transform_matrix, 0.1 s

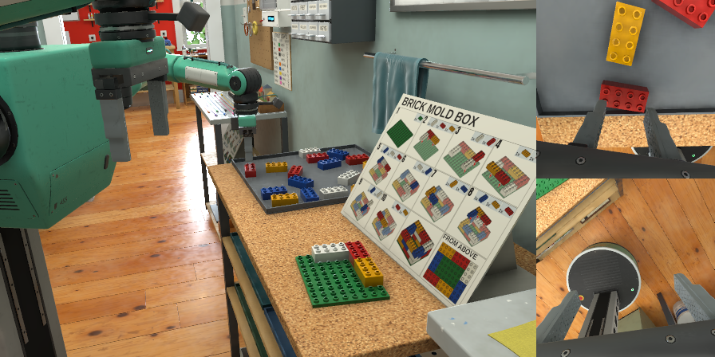R 382 -239 307, 0 0 -100, 0 -100 0, 110. L 344 489 64, -1 -1 -100, 24 -97 0, 44. Base. Camera 649 -786 451, -18 92 -33, 98 18 -5
right matrix: 1.000 0.000 -0.002 0.382 0.000 -1.000 0.000 -0.239 -0.002 0.000 -1.000 0.307; gripper: 0.110
left matrix: 0.971 0.240 -0.010 0.344 0.240 -0.971 -0.008 0.489 -0.012 0.005 -1.000 0.064; gripper: 0.044
base: 0.000 0.000 0.000

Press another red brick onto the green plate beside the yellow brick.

right matrix: 1.000 0.000 -0.003 0.381 0.000 -1.000 0.001 -0.239 -0.003 -0.001 -1.000 0.307
left matrix: 0.971 0.240 -0.010 0.345 0.240 -0.971 -0.008 0.488 -0.012 0.005 -1.000 0.063
